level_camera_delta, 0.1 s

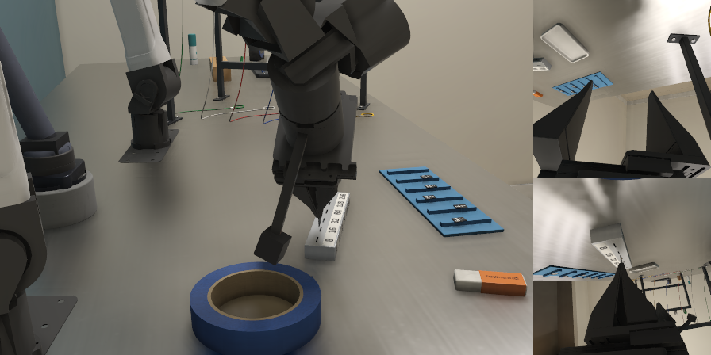R 49 244 570, 15 73 67, -97 -1 23, 0. L 61 150 910, 40 90 -19, 50 -4 86, 75. Camera 287, -1 34 94, 100 3 0

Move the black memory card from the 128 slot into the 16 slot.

R500501500500500500500
